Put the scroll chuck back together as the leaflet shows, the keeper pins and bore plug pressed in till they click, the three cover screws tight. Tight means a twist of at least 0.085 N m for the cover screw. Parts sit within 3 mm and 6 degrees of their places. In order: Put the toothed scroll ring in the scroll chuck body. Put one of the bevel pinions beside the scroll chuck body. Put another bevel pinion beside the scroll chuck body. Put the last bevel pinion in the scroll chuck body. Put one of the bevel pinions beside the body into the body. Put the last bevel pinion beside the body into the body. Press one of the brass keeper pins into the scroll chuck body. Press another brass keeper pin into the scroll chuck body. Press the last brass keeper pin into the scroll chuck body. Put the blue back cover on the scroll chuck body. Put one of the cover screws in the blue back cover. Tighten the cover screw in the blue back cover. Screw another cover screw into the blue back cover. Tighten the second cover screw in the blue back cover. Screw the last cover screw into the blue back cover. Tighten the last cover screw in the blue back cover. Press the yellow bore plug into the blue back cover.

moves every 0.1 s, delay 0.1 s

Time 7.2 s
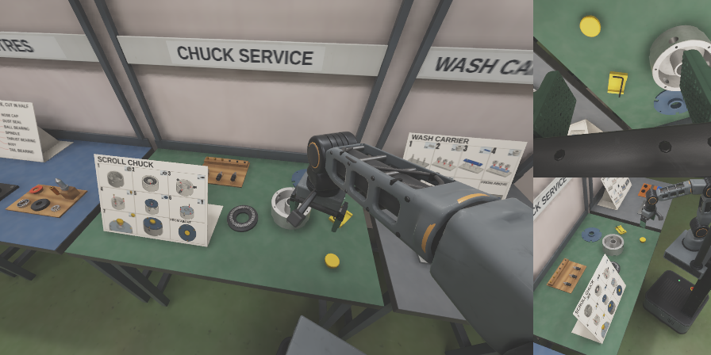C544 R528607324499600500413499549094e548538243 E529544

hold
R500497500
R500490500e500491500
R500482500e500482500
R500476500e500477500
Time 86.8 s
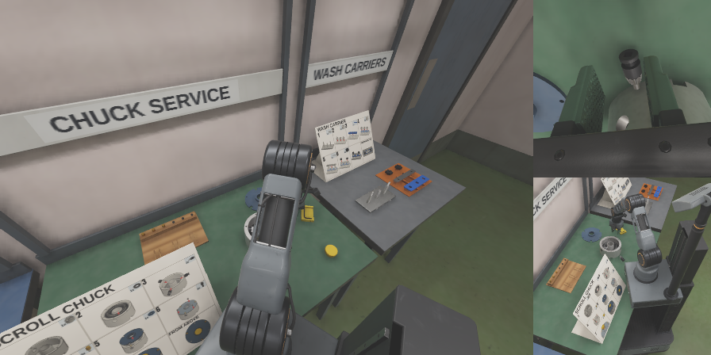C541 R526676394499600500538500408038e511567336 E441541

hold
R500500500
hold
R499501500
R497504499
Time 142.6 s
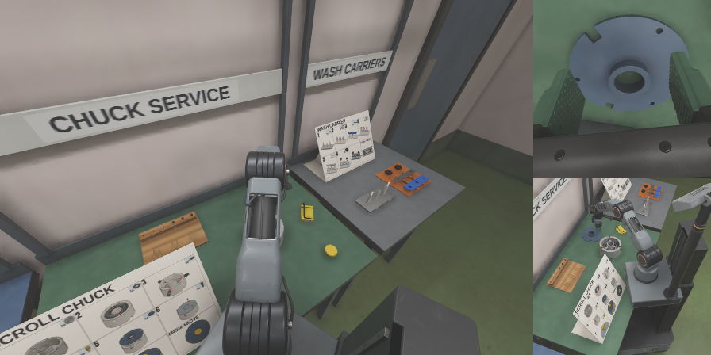C541 R503673420499600500447500415076e499580347 E441541

R481517513
R475522516
R476526515
R483526511
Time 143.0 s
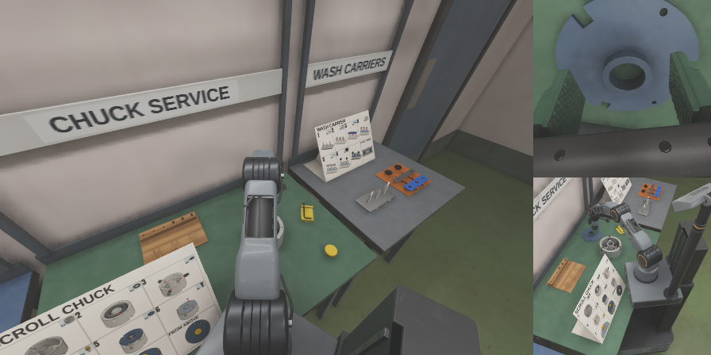C541 R497678424499600500447500415076e496588351 E441541

R492521506
R497515502
R499508500
hold
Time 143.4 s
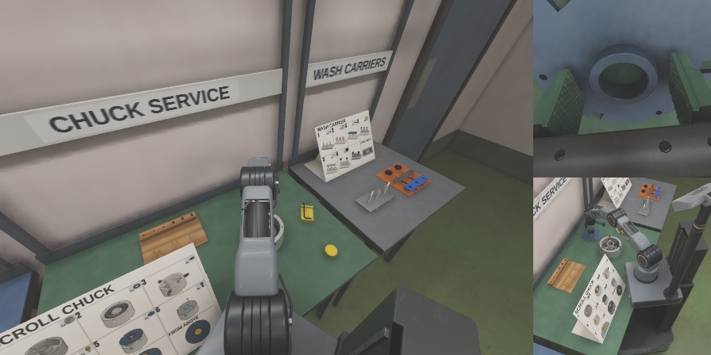C541 R491688428500600500447500415076e493597354 E441541

hold
R500500500500500500460
R500500500500500500460
R500500500500500500460
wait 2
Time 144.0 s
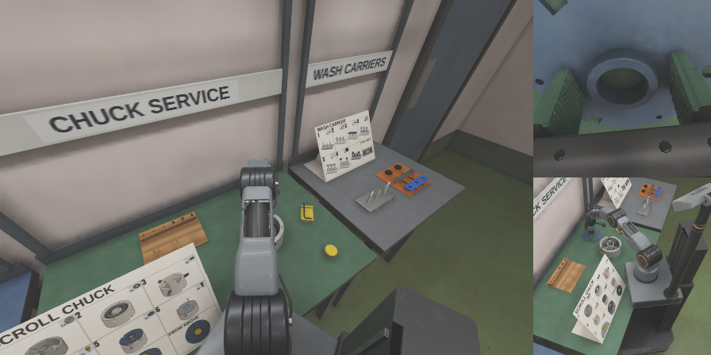C541 R491689428499600500447500415076e493597354 E441541

R500499500500500500460
R500499500500500500460
R500499500500500500490
R500498500500500500490
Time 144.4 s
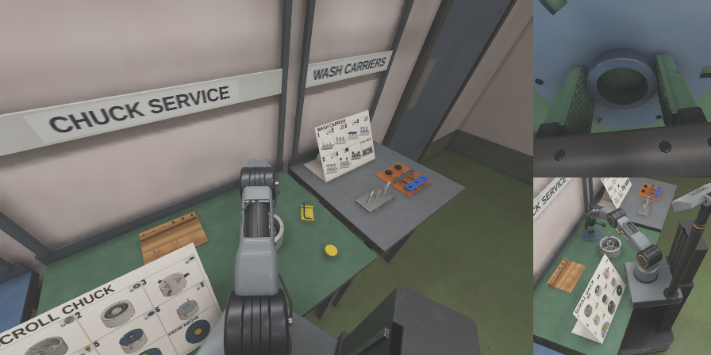C541 R491689428499600500447500415056e493597354 E441541

R500493500500500500490
R500487500
R500482501
R500482500
R500485500
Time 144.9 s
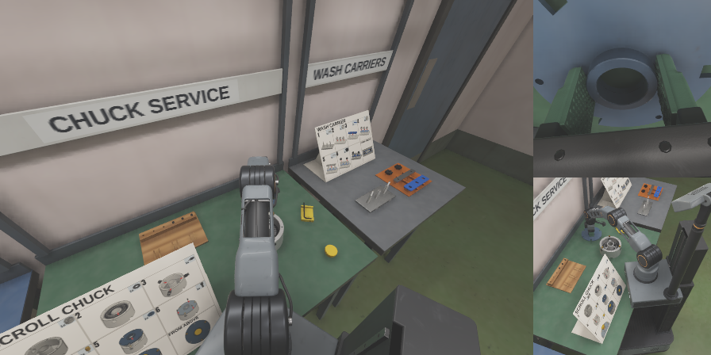C541 R491686428499600500447500415056e493595353 E441541

hold
hold
hold
R500491497500501499500
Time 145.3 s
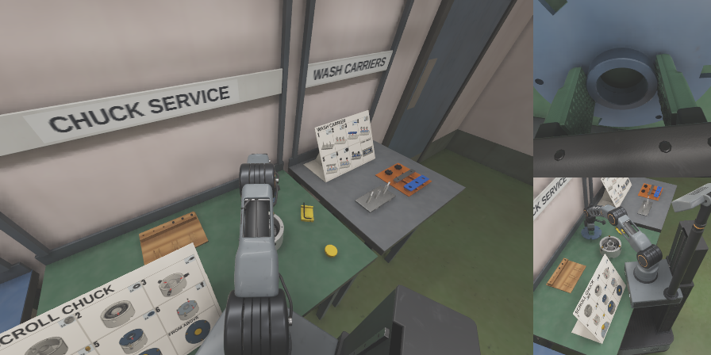C541 R491683428499600500447500415056e493593353 E441541

R501482493500503499500
R501468488500506500500
R502457481500509500500
R503451470500514500500
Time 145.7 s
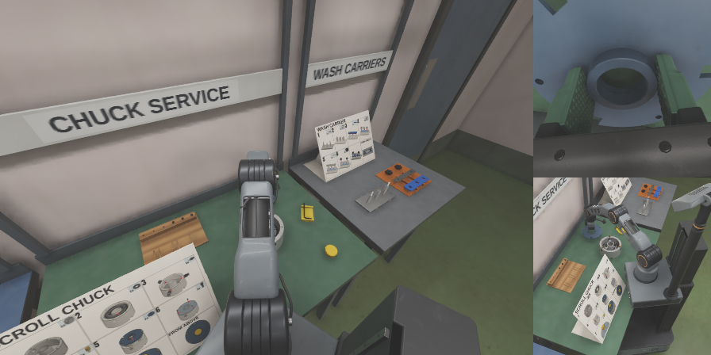C541 R491679426500600500444500417056e494587350 E441541

R504453458500520500500
R505468445500526500500
R506486437500529500500
R506501433499531500500
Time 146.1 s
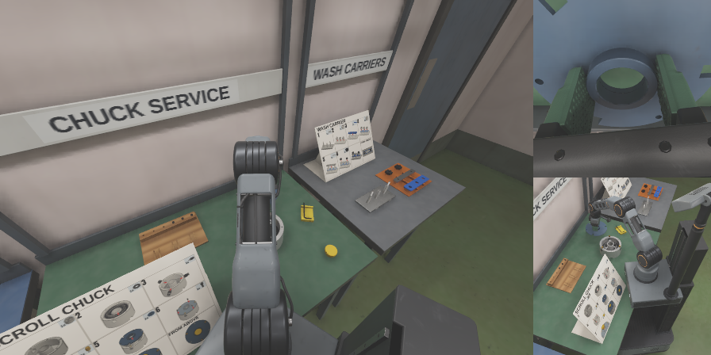C541 R493660409500600501423500437056e494565337 E441541

R506507435499531500500
R505509441499528500500
R504507451500523500500
R503504466500516500500
